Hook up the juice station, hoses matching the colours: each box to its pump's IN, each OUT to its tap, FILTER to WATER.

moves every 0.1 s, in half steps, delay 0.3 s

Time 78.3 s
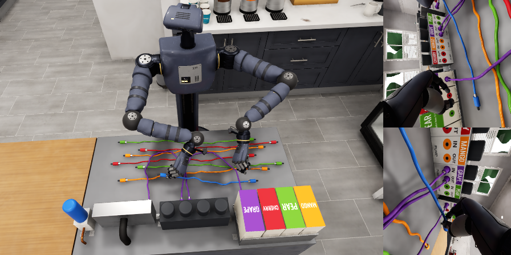C552 R463773393419559492512502401000t514546622i515563628m507545563r490543556l478542551e423723437 L559770397553574458568493573006t515468625i515438626m506456574r490460566l479461559e610707482

R412500496498480501500 L452506505497466499500
R426500497498482501500 L451508503496466500500e428510449
R446498498500486500500e443484535 L453512502496466500500e424514454
R466498498500492500500 L454514501497466497500
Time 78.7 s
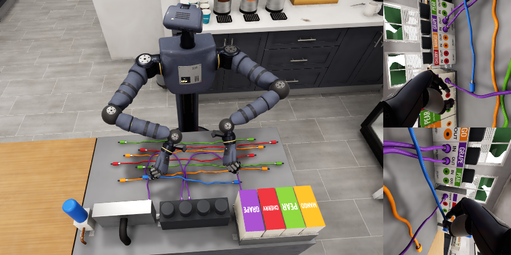C552 R442773391422559479526500404000t514546622i515563628m507545563r490543556l478542551e399719444 L549771397562573470548495588006t515468625i515438626m506456574r490460566l479461559e598711470

R484498499500496500500 L455522503497468499500
L455530503497468499500
L460538503497472497500
L466544503497478497500
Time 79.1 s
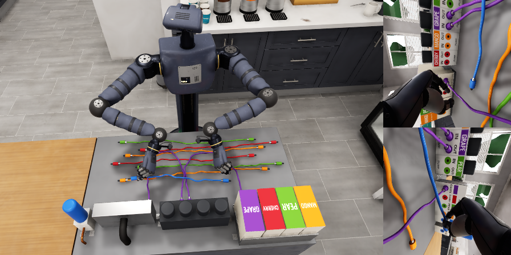C552 R430772390425559470536500407000t514546622i515563628m507545563r490543556l478542551e385716451 L538773398568572485524498597006t515468625i515438626m506456574r490460566l479461559e583714460

R500500500 L480540500499486498500
L494530501500494500500
L500516500
hold
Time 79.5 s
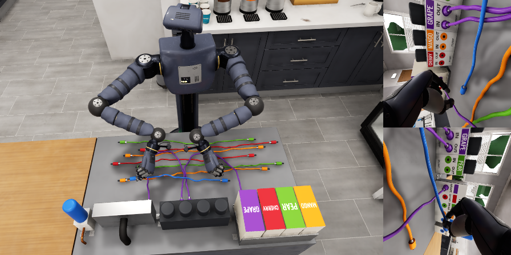C552 R429773390425559470537500407000t514546622i515563628m507545563r490543556l478542551e385716452 L530781399571571498503500600006t515468625i515438626m506456574r490460566l479461559e568722456

L500500500
hold
L502502499
L502510490
